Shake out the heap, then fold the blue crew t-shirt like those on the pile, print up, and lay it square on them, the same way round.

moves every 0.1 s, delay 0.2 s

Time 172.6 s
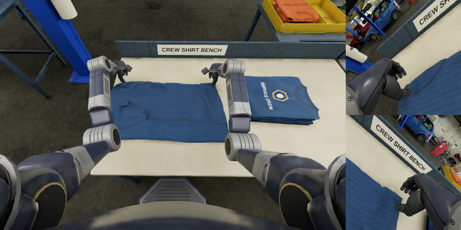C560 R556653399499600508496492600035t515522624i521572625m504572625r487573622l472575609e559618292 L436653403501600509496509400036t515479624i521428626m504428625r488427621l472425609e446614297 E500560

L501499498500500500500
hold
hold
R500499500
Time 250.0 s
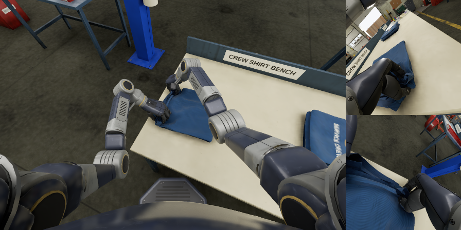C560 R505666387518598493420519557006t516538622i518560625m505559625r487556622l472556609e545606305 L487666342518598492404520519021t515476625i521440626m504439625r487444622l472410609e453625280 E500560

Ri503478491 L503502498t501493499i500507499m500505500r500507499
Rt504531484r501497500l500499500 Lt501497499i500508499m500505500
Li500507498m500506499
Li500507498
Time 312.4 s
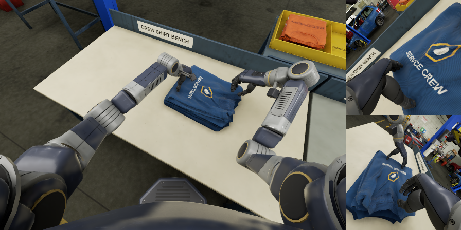C560 R576631363485599508429484568016t515531624i521562625m504562625r488563621l473565610e569621284 L518651390501600501443501418096t515509623i521394624m504394625r487393621l472397603e449601310 E500560

R523498524501497500500
R522498523501498499500
R520499523501498499500
R517500520
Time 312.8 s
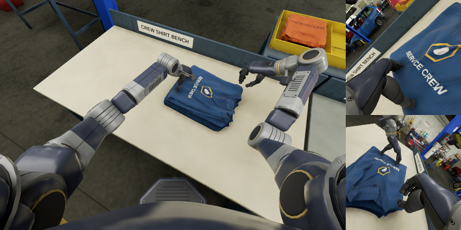C560 R587630374484598508425483563016t515531624i521562625m504562625r488563621l473565610e577611295 L517651390501600501443501418096t515509623i521394624m504394625r487393621l472397603e449601310 E500560

R513499516501499499500
R507499509
hold
R499499499
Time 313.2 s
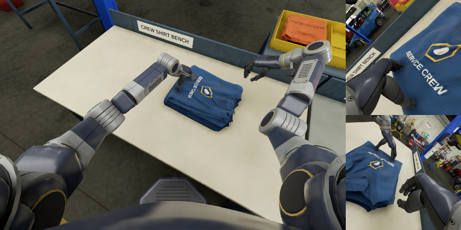C560 R594630382485599508423483562016t515531624i521562625m504562625r488563621l473565610e584601302 L517651390501600501443501418096t515509623i521394624m504394625r487393621l472397603e449601310 E500560

R499499499
hold
hold
hold
hold
Lm501499500
hold
hold
hold
hold
Lm500499501
hold
hold
hold
hold
Lm499499499
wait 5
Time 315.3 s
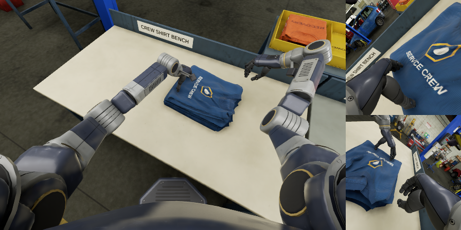C560 R595630383485599508423483562016t515531624i521562625m504562625r488563621l473565610e584600303 L517651390501600501443501418096t516509622i521394624m504394625r487393621l472397603e449601310 E500560

hold
Lm500499500
hold
hold
hold
hold
hold
hold
hold
hold
hold
hold
hold
hold
Lt500499500
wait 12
Lt500499501m500499501
hold
hold
Lt500499500m500499500
hold
Lm500499499
hold
hold
hold
hold
hold
hold
Lt500498501
hold
hold
Lt499500500
hold
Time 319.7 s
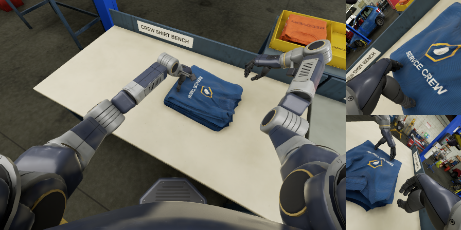C560 R595630382485599508423483562016t515531624i521562625m504562625r488563621l473565610e584600303 L517651390501600500443501418096t516508623i521394624m504393625r487393621l472397603e449601310 E500560

hold
hold
Lt500499500
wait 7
Lm499499500
Rt500494500i500506500m500506500r500506500l500506500 L499499499
R497499499t500486500i500514500m500514500r500511500l500514500 L499492499
R495499500t500478500i500522500m500520500r500517501l500521500 L499485498
R494499500t500475500i500525500m500524500r500521501l499523497 L500479497501504500500t499501500
R493499500499500499500t500474500i500526500m500527500r500528500l500522494 L501477494502508500500t499503500m501501500
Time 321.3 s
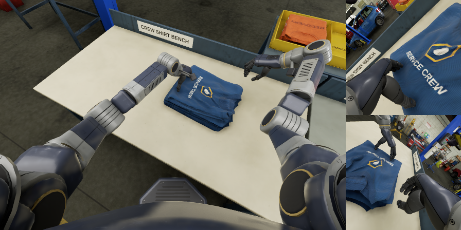C560 R594630382485599508423483562028t515526624i521568625m504568625r488568621l472571610e584600303 L517649390501600500443501418096t516508623i521394624m503393625r487393621l472397603e449601310 E500560

R492499500t501480499i500521499m500523500r500525500l500516494 L503477489503511499500t500504500
R492499501t500486498r500517499l500511495 L505478484504512499500t500503500
R493500501500499499500m500506499 L507482480504513499500
R493500501 L508487480504513498500
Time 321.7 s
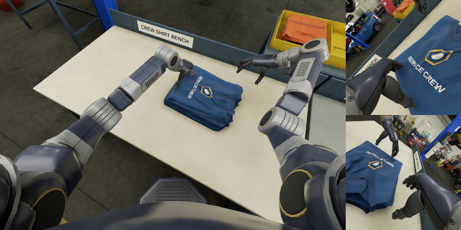C560 R592630383486599507423484562091t515494625i521601625m504600626r487600623l472600605e583601303 L518640388501600503435503424096t515511623i521394624m504393625r487393621l472397603e446600311 E500560

R493500500500500499500 L508492481504513499500
R493500500499500499500 L507496482504512500500
R493501500 L508498482504512500500
R493501501500499498500 L508500483504513501500
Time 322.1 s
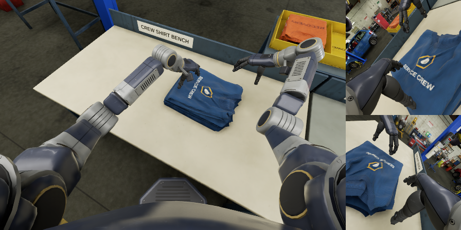C560 R589631384487599507422486561096t515488623i521605624m504606625r487607622l472605602e581602303 L523634379504599510420509441096t515512623i521394624m504394625r487393621l472397603e443604308 E500560

R494500500 L508500483504513502500e497500500
R494500500499500499500 L508499482504513501500e497499500
R493501500499500499500 L508499483504513501500
R493500500 L508500482504513501500
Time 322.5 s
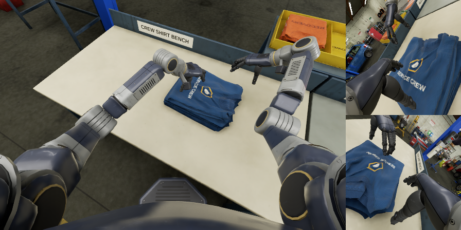C560 R587631385489599506421487561096t515488623i521605624m504606625r487607622l472605602e580602303 L526634373505599515411511456096t515512623i521394624m504394625r487393621l472397603e442604307 E500560

R493501500500499499500 L509500482504512501500
R493501500 L509499483504512501500
R493501500500500499500 L509500482504513501500
R494501501499500498500 L509500482504513502500
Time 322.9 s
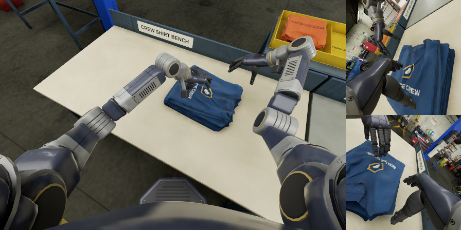C560 R585632385490599505421489560096t515488623i521605624m504606625r487607622l472605602e579602304 L530634366506598520404512475096t515512623i521394624m504394625r487393621l472397603e441606306 E500560

R493501501 L510499483504513502500
R492501501500499499500 L510499484504512501500
R492502500500499499500 L510500483504512501500
R491503500 L510500483505513501500
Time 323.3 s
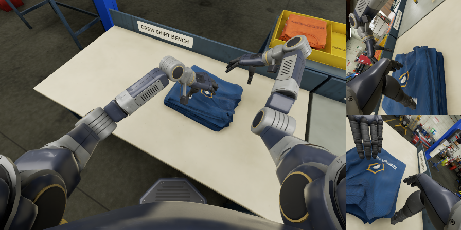C560 R582633386492600504421491560096t515488623i521605624m504606625r487607622l472605602e578603304 L535634359508597525401510495096t515512623i521394624m504394625r487393621l472397603e442606306 E500560

R491504501499500499500 L511502484505513501500
R490506502499499498500 L512505484505512502500
R489509502499499498500 L513510484504512503500
R488511502500499498500 L513513485504512502500
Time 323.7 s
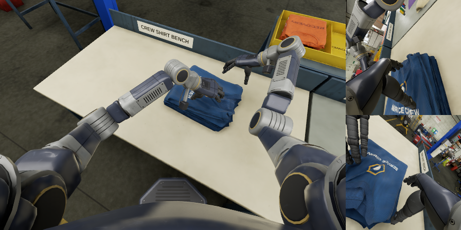C560 R578635387494600503420493559096t515488623i521605624m504606625r487607622l472605602e576603304 L541635351512594530402507517096t515512623i521394624m504394625r487393621l472397603e445606306 E500560

R490510501 L511512488504510501500
R492507500500500499500 L508509490503507501500
R495503499
L500501498
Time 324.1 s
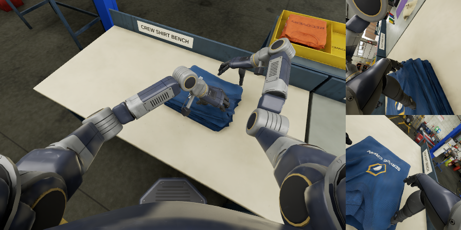C560 R574640388496600502419495558096t515488623i521605624m504606625r487607622l472605602e574604304 L546640346514593534405503532096t515512623i521394624m504394625r487393621l472397603e447606306 E500560

R499499499
L499499499
hold
hold
hold
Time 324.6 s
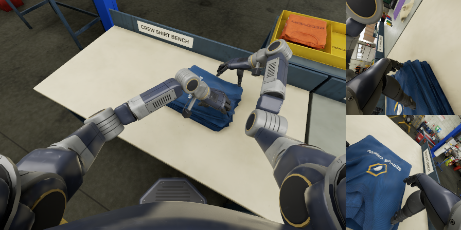C560 R573641388496600502419496559096t515488623i521605624m504606625r487607622l472605602e574604304 L547641345515593534406502535096t515512623i521394624m504394625r487393621l472397603e448606306 E500560

R499499499 L499498499
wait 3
L499500499
R499502499 L499503499501500500500
R499505499 L499506499502500499500
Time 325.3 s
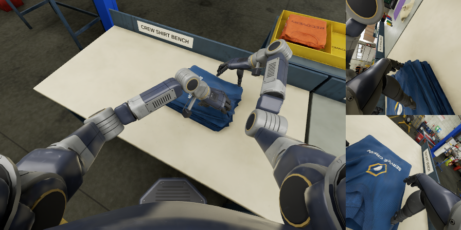C560 R573641388496600502419496559096t515488623i521605624m504606625r487607622l472605602e574604304 L547641345515593534406502535096t515512623i521394624m504394625r487393621l472397603e448606306 E500560

R499508498 L499509499502500499500
R499510498499499500500 L499510499502500499500
R499511498 L499512498503500499500e497504497
R499510499500500499500 L499512499503500498500
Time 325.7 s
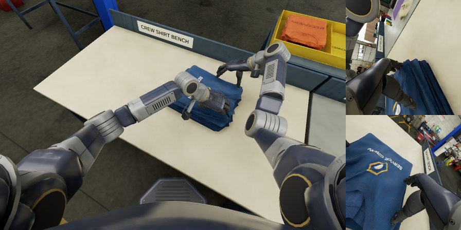C560 R573644388496600502419496558096t515488623i521605624m504606625r487607622l472605602e573605304 L547644345515592536406502535096t515512623i521394624m504394625r487393621l472397603e448607305 E500560

R499511498 L499512499503500498500
R499511498 L499512498503500498500
R499509499 L499509498
R499506499 L499507499501500500500
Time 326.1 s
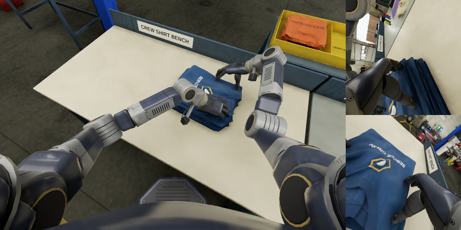C560 R574649388497600501419497558096t515488623i521605624m504606625r487607622l472605602e573605303 L547650345518589541406503535096t515513623i521394624m504394625r487393621l472397603e446610302 E500560

R499504498t500501500 L499505500501501500500
hold
R500504499 Li501501500
Ri500501500 Lt502499500
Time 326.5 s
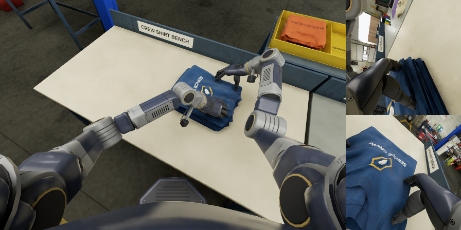C560 R574650388498600501419497558096t515487622i521605624m504606625r487607622l472605602e574605304 L548651346519589542407504536096t514513623i520393624m504394625r487393621l472397603e446611302 E500560

Rt501502501
Rm500500501 Lt502498501i502502501
Rt501503501
hold
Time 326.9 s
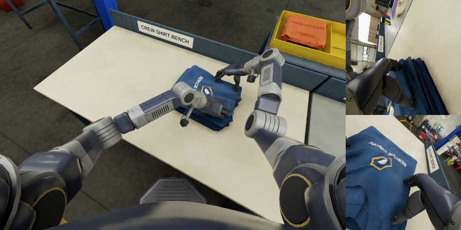C560 R574650389498600501419498558096t515487623i521605624m504606625r487607622l472605602e574605304 L548651346519589542407503536096t514513622i520393623m504394625r487393621l472397603e446611302 E500560

Rt500503501i499502499 Lt502498501
hold
hold
Lt502498501i502503501
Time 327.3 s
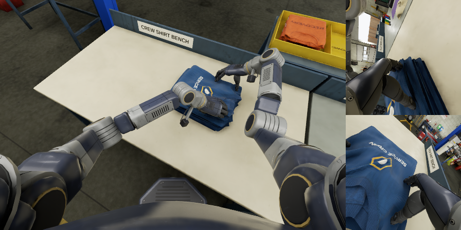C560 R574650389498600501419498558096t515487623i521605625m504606626r487607622l472605602e574605304 L548651346519589542407503535096t515513623i521394624m504394625r487393621l472397603e446611302 E500560

Li502504501
Ri501504498m500501499 Li502505501
Li501505501
L499505499t503497501i501506502
R500504499501499501500t500503501 L499506498i501507502m499500500
R500504500501498502500i500505498 L498506497500502502500i501509502
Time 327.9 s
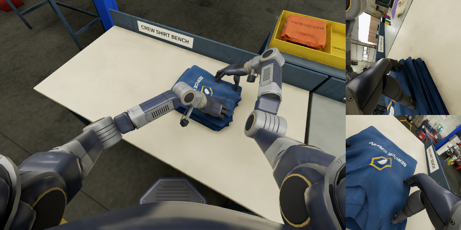C560 R574650389498600501419498558096t515487623i521604625m504607625r487607622l472605602e574605304 L548651346519589542407503536096t515513623i521396624m504394625r487393621l472397603e446611302 E500560

R501504501500498502500 L497506496500503503500i501509502
R502504501500497501500 L496506495500503503500i502510503
R502504501501497501500t498504501i500503499 L495506494500504503500i502510503
R502503502501497501500t496504501i500501500 L495506493500504503500t504497501m501499500
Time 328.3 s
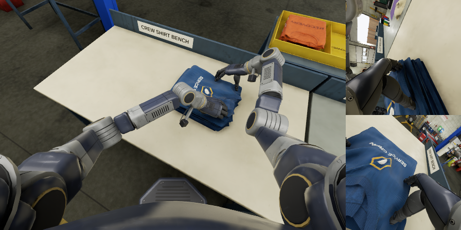C560 R574650389497600501417497556096t518487623i521606624m504607625r487607622l472605602e574604305 L547651345519588542407502538096t514513623i520398625m503394625r487393621l472397603e446611302 E500560

R502503503501497501500t494504500 L496506492500504504500i504509502
R502504503501497501500t494505501 L496506492500504504500t505498501
R502503503501497501500t494505501i500499501m500499501 L495506492500504504500
R501502503501497501500t493506501 L495506493500504504500i504506501m501498500
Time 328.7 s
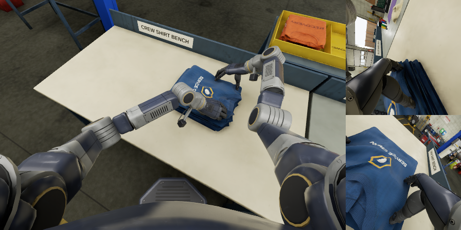C560 R575651391497600501415497552096t518487623i521607624m504607625r487607622l472605602e575600308 L546651343520588542410499543096t515511623i519403626m504394625r487393621l472397603e445611302 E500560

R502502503501497501500t493507501 L495505493500504504500t504500500i503504501
R502502503501497501500t493507501 L495505493500504503500t504500500
R501502503 L496506493500503503500
Lt502501499
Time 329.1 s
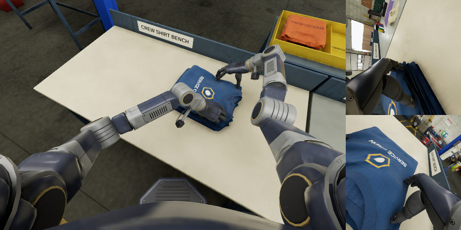C560 R576651392497600501413497550096t516489623i521605625m504606626r487607622l472605602e576596310 L545651341520589542412497547096t516510624i521405627m504393625r487393621l472397603e444611302 E500560

R499502499501499500500t495504500 L497505496i504502500
Rt497503500i500502499 Lt501501499i505501500
Li505501500m501500500
Rt500501500 Lt500499500
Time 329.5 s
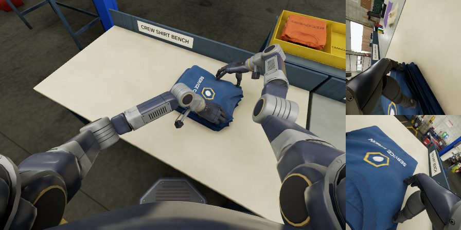C560 R576651393497600502412497548096t512491623i521604625m504606626r487607622l472605602e577594311 L544651340520589542412497548096t518511623i520405626m504393625r487393621l472397603e444611301 E500560

Rt501501500i500504499 Lt501499500
R499501498500500501500t502501500 Lt501497501
Rt503501500 Li504505502
Rt504500500i500502499 Lt500498500
Rt504501501 Lt499498500i504501500
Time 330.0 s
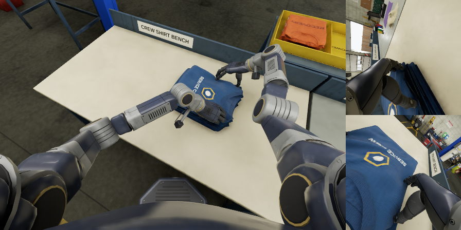C560 R576651393497600502412496548096t511492623i521606624m504606626r487607622l472605602e577594311 L544651340520589542412497548096t518511623i521404626m504393625r487393621l472397603e443611301 E500560

Rt504501501 Lt498499500
Rt504502501 Lt498498500i504498499m499500500
Rt504501501i500500501 Lt499498500i504500500
Rt504501500 Lt500498500i504501501
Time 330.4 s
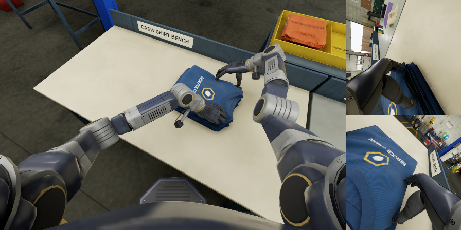C560 R576651393497600502412496548096t513491623i521608623m504606626r487607622l472605602e577594311 L544651340520589542412497548095t517509623i521405627m505393625r487393621l472397603e443611301 E500560

Rt504501500i500498500
Rt504501500
Rm500500499 Li504498500m501500500
Lt501500500i504498499
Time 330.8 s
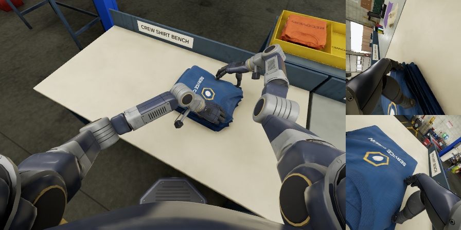C560 R576651393497600502412496548096t515491623i521605624m504606626r487607622l472605602e577594311 L544651339520589542413497548093t516507623i521405627m504393625r487393621l472397603e444611301 E500560

Ri500503499 Li504497499
Li504496499
R499501498i500503499 Li504496499
Ri500503499
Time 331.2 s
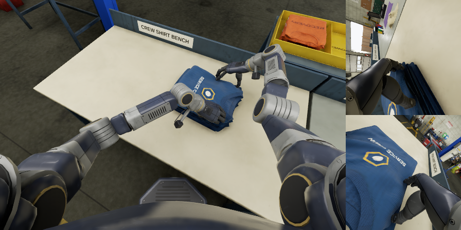C560 R576651393497600502412496548096t516490623i521604625m504606625r487607622l472605602e577594311 L544651339520589542413497548094t516507623i521404626m504393625r487393621l472397603e444611301 E500560

Lm500501500
hold
Rt501501501 Li504498500
Ri499500500
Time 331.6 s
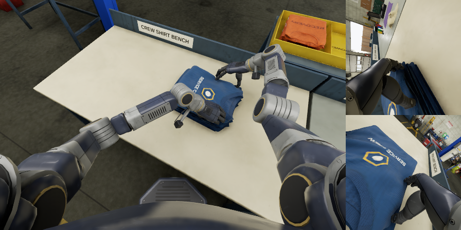C560 R576651393497600502412496548096t516490623i521607624m504606625r487607622l472605602e577594311 L544651339520589542413497548094t516507623i521403626m504393625r487393621l472397603e444611301 E500560

Li503499500
hold
Ri500499500
Li503501501
Rt500501500 Li503502501
Li503499500
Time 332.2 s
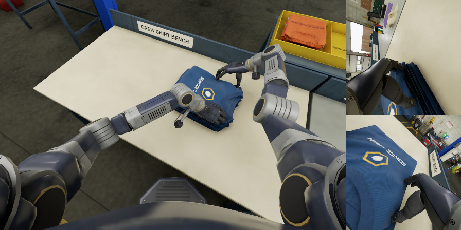C560 R576651393497600502412496548096t516490623i521607624m504606625r487607622l472605602e577594311 L544651339520589542413497548094t516507623i521403626m504393625r487393621l472397603e444611301 E500560

Rt500502500 Lm500501500
Li503498499
Ri501499500 Li503498499
hold
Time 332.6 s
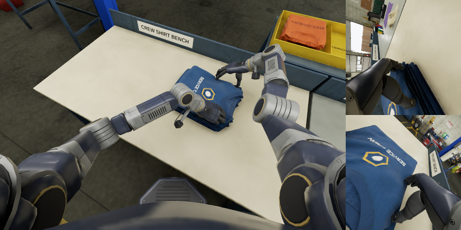C560 R576651393497600502412496548096t516491623i521607624m504606625r487607622l472605602e577594311 L544651339520589541413497549094t516507623i521403626m504394625r487393621l472397603e444611301 E500560

Ri500498500 L499505498
Ri500497501
Ri500496501 Li502500500
Ri500494502 Li502501501
Rt499502500i500493502
R499497499i499492502 L499501498i502502501
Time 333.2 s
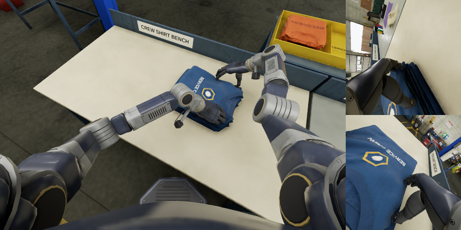C560 R576651393497600502412496548096t516490623i521604624m504606625r487607622l472605602e577594311 L544651339520589542413497548094t517507623i521402626m504394625r487393621l472397603e444611301 E500560

R499489499t500502501i499493502 L499493499499500502500
R500479498501500501500i499494502 L497482498498499501500
R501469496501501501500t500498501i500503500 L495468496496497499500t499502501i501498500
R502465494501503501500t500496500i501510498 L492465495495495499500t499503501i499492498
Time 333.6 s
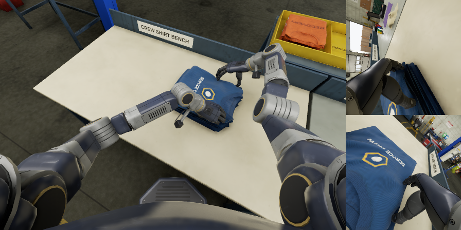C560 R576649393497600502412496548094t515492623i521596626m504606625r487607622l472605602e577594311 L544650339519589541413496549094t517507623i522403627m504394625r487393621l472397603e444611301 E500560

R504470493501503502500i501510497 L489469496494493499500t499503500i498491497m500499500e493493506
R506480492500503502500i501507498 L487476499494492499500t499502500e491495503
R507486492500503501500t500499500i500503499 L484482502494490498500i499497499e489500498
R508488491501503501500 L481486503495488498500
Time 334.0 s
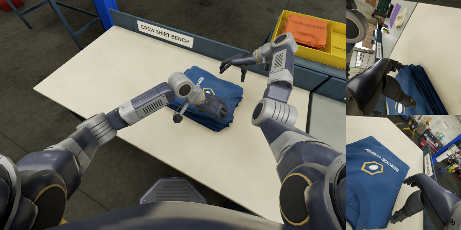C560 R577636391495600504414494551096t515489623i521603625m504606625r487607622l472605602e577597309 L541637337517592535409501542096t516510623i522397625m504394625r487393621l472397603e441608304 E500560

R509490489501504501500 L477487503495487498500t500501500
R509491488501504501500 L474488503494488498500
R510492487501503501500 L473489503494488498500
R511494487501503500500 L471491504494488499500
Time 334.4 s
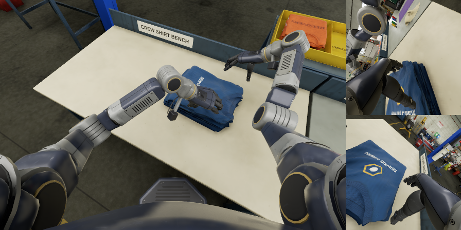C560 R581631387493600505417491555096t515488623i521606624m504606625r487607622l472605602e578600306 L533630339515594530404507526096t515512623i521394624m504393625r487393621l472397603e436610301 E500560

R512494487501503500500 L470493505495488499500
R512495486501503501500 L470494505495487498500
R512495486501503501500 L470495504494487498500
R511495485501504501500 L470496505494488499500
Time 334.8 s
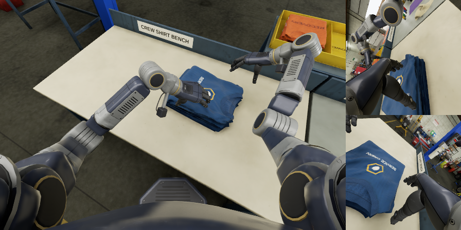C560 R587628382492599507420490559096t515488623i521606624m504606625r487607622l472605602e580604302 L519626341512596524401511504096t515513623i521394624m504393625r487393621l472397603e428613294 E500560

R511495485501504501500 L470497506496488499500e488502489
R512496484500504501500 L470498508496487500500
R512496484500505501500 L470498510496487500500
R512497483500505501500 L470498512496487499500
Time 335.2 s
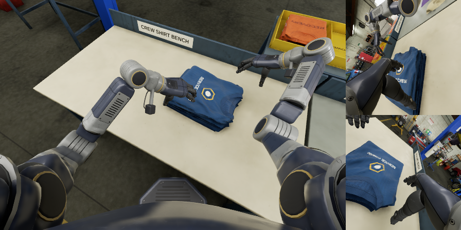C560 R592626376491599509423487563096t515488623i521606624m504606625r487607622l472605602e581607299 L507625343511598519402513486096t515513623i521394624m504393625r487393621l472397603e425615289 E500560

R512497482501505501500 L468498515497487499500
R512497481501505501500 L467498516497487500500
R513497481500505501500 L467499517496487500500
R512498482500504501500 L470499516496488499500
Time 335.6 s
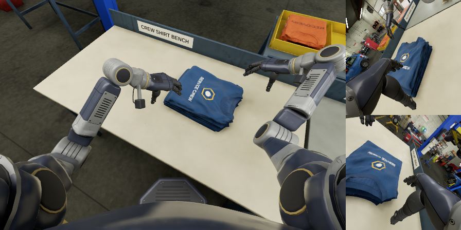C560 R597625369490599511429486569096t515488623i521606624m504606625r487607622l472605602e581610295 L494624349508599515407513466096t515513623i521394624m504393625r487393621l472397603e421616285 E500560

R510499485500503501500 L475499513497490499500
R506499489500502501500 L483499508499494500500
R503499495
L498500500500499500500
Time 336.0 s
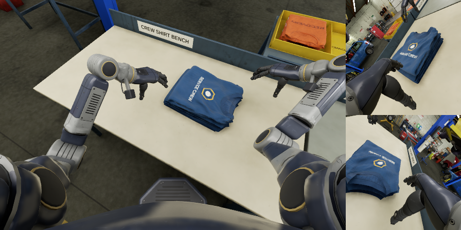C560 R603624362490599512433484573096t515488623i521606624m504606625r487607622l472605602e582613291 L481624356507599511414512450096t515513623i521394624m504393625r487393621l472397603e419616284 E500560

hold
hold
hold
hold
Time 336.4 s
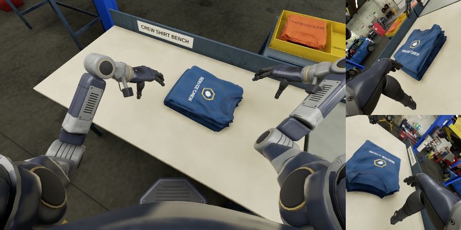C560 R604624361489599512434484574096t515488623i521606624m504606625r487607622l472605602e582613290 L479624357507599510416511447096t515513623i521394624m504393625r487393621l472397603e419616284 E500560

L501500498
hold
hold
hold
R500496490501502499500 L493496497
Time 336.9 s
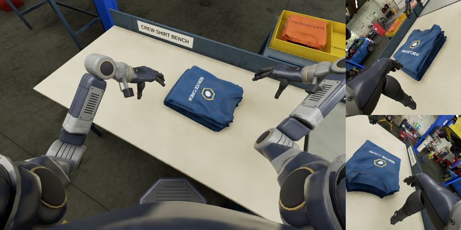C560 R604624361489599512434484573096t515488623i521606624m504606625r487607622l472605602e582613290 L479624357507599510416511447096t515513623i521394624m504393625r487393621l472397603e419616284 E500560

R502491480501505499500 L485492494501498500500
R503487470502507500500 L478487491501497499500
R503484463503507500500 L474485489501496499500e490499490
R504484461502508499500 L472484489501496499500
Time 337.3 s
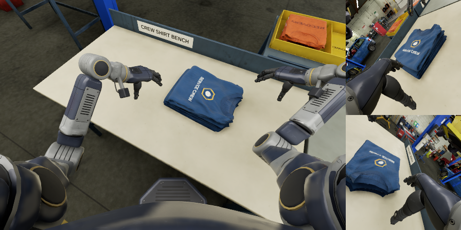C560 R604622355491599514438484577096t515488623i521606624m504606625r487607622l472605602e581615288 L475622355507599511417512446096t515513623i521394624m504393625r487393621l472397603e418616282 E500560

R505484462502508499500e499509483 L472484490501496499500
R505484462502508500500e503509480 L472485490501496499500
R504485463502508500500e507508477 L473485490501497499500
R504487469502507500500e508506476 L478487491501497500500
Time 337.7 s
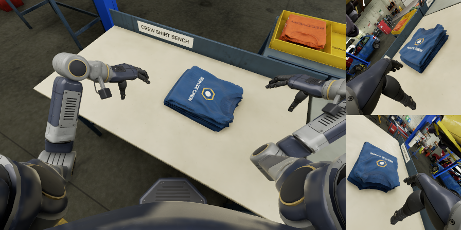C560 R607615339494598519447481583096t515488623i521606624m504606625r487607622l472605602e580620281 L463615352508599514421514441096t515513623i521394624m504393625r487393621l472397603e414616278 E500560

R503490476501505500500e508503480 L484490493501498500500
R501495487e505501489 L491495496
R500499496500500500500
L500500500
